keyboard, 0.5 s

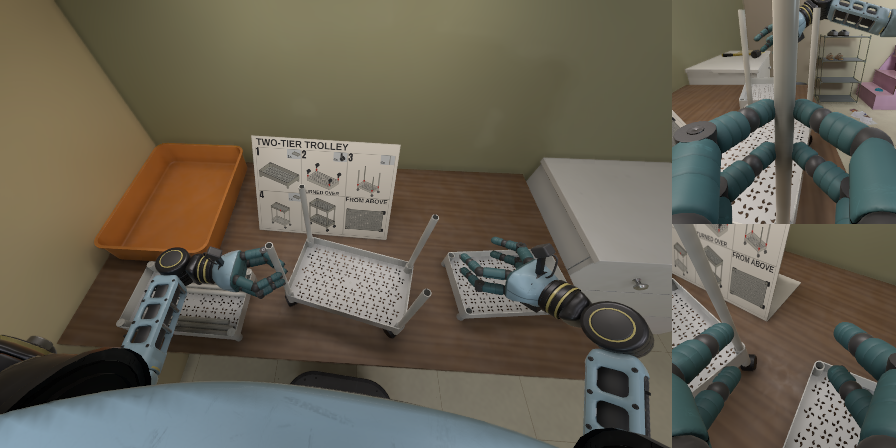R 308 504 256, -39 50 77, 89 -1 45, 70, tips 19 -43 131, 19 43 131, -19 43 131, -19 -43 131. L -123 531 231, 100 1 -6, -6 1 -100, 8, tips 19 12 130, 19 -12 130, -19 -12 130, -19 12 130. Base. Head 8 56. Camera 748, 0 83 56, 100 0 0

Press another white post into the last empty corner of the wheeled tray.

R> x1 L> f14 s1 x8 thumb 0 -6 -4 index 0 7 -8 middle 0 7 -8 ring 0 -8 -8
